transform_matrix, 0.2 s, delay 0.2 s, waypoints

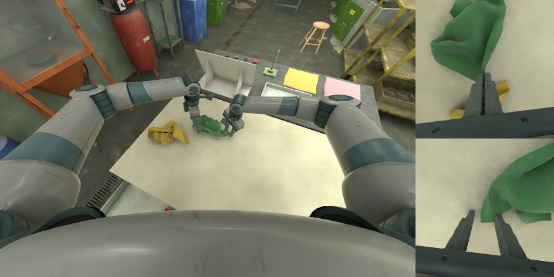R 616 -133 841, 7 4 -100, 84 53 8, 41. L 617 71 926, 0 0 -100, -98 -21 0, 3. Base. Head 0 58. Camera 126 -1 1557, 53 0 -85, 0 -100 0
right matrix: -0.531 0.844 0.073 0.616 0.847 0.529 0.042 -0.133 -0.003 0.084 -0.996 0.841; gripper: 0.041
left matrix: 0.208 -0.978 0.001 0.617 -0.978 -0.208 0.003 0.071 -0.003 -0.001 -1.000 0.926; gripper: 0.003
base: 0.000 0.000 0.000
head: -0.002 1.011

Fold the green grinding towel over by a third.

right matrix: -0.533 0.843 0.076 0.621 0.846 0.531 0.043 -0.130 -0.005 0.087 -0.996 0.833; gripper: 0.028
left matrix: 0.213 -0.977 -0.006 0.617 -0.977 -0.213 0.004 0.071 -0.005 0.005 -1.000 0.926; gripper: 0.000
